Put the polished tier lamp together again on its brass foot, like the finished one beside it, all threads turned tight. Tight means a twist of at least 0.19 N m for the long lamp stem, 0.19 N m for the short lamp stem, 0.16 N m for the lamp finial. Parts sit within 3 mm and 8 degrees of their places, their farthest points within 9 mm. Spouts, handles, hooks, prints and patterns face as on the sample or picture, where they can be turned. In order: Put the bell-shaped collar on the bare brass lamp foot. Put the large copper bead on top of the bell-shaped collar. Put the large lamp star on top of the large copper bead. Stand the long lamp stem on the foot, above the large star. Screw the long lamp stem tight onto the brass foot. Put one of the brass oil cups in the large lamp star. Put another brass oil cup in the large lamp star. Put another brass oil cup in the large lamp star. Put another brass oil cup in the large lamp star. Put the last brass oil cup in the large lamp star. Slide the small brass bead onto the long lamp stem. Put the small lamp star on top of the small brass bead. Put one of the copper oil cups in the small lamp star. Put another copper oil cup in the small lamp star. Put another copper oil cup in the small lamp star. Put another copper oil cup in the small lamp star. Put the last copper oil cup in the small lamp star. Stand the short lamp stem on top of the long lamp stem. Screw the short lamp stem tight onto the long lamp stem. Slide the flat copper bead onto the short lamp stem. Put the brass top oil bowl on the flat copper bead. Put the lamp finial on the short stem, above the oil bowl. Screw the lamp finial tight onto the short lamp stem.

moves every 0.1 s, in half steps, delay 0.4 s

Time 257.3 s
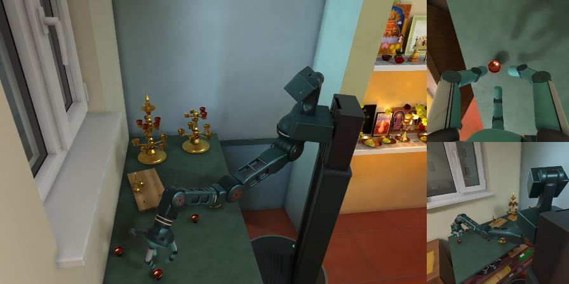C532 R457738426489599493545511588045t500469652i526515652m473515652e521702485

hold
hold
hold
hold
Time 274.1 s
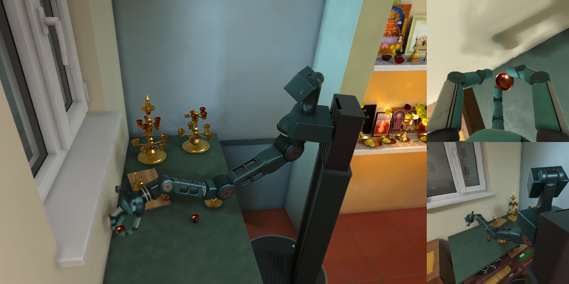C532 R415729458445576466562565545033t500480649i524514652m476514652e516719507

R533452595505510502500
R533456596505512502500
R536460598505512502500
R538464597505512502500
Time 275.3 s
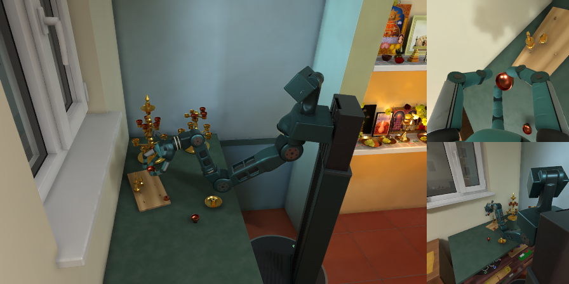C532 R437702519434575491568564535033t500480649i524514652m476514652e516729531

R552484596504520500500
R554486595506520500500
R556488594506520500500
R560490593506520500500
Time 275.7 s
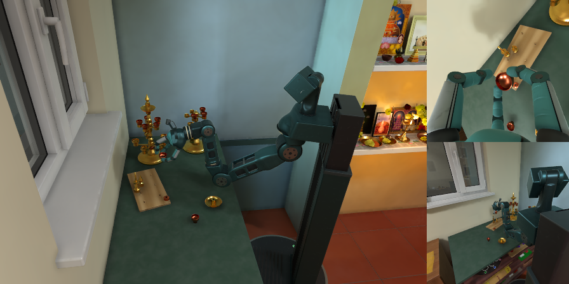C532 R447697539433574502571564529033t500480649i524514652m476514652e516729541

R562492592506520500500
R562494592506522500500
R563496589506522498500
R565498589506524498500
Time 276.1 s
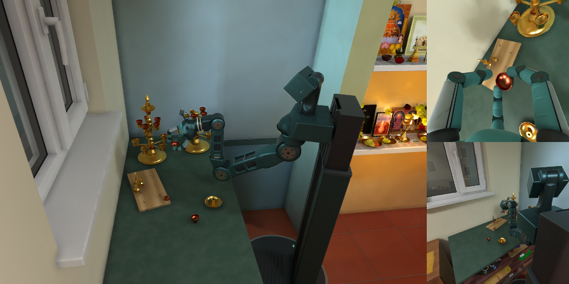C532 R458694560433573514574563521033t500480649i524514652m476514652e518729552

R565500589506524498500
R566504586506524498500
R568506585506524498500
R569508585506524498500
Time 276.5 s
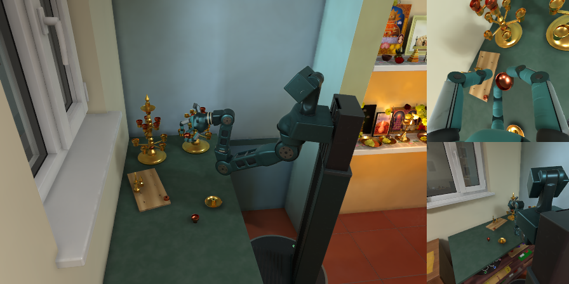C532 R471694579437573527577562512033t500480649i524514652m476514652e522729564

R571510582507524497500
R572516581507524497500
R574520579505526496500
R574524579505526496500
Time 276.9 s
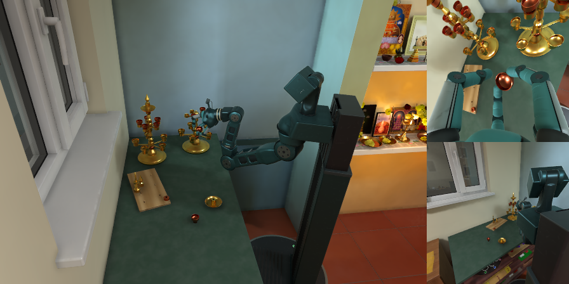C532 R486694598443572541579561501033t500480649i524514652m476514652e529729575

R572528575505524496500
R571538573505522496500
R570546569506522498500
R565558563505520496500
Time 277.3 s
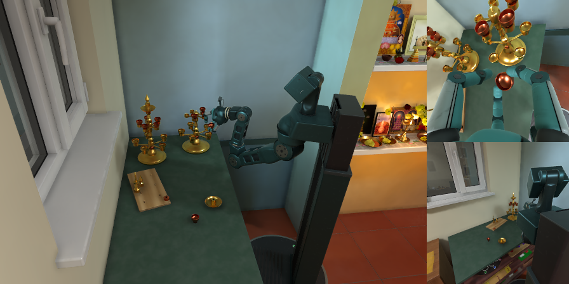C532 R501698616453571553579560489033t500480649i524514652m476514652e539733584

R558566555505518496500
R543566539505514496500
R527562524
R513552512504504499500
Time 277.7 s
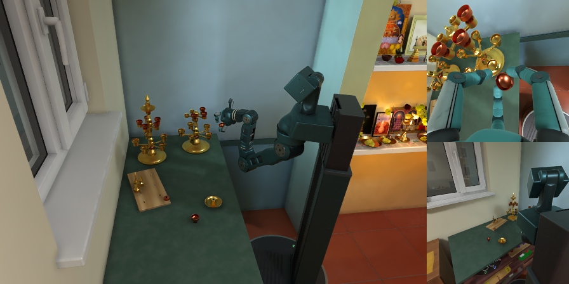C532 R516707631464570562578559479033t500480649i524514652m476514652e553741587

R507540506
R503524501
R500510500499500498500
hold
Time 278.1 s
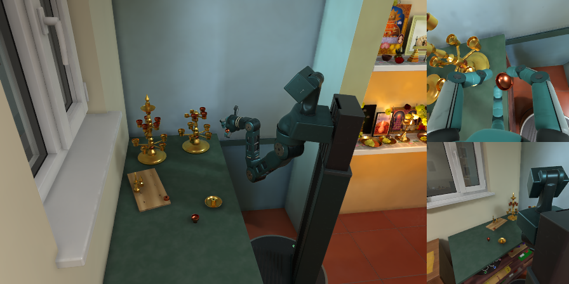C532 R524720639471569566577558474033t500480649i524514652m476514652e564752579

hold
hold
R500494500
R500482500e502484499
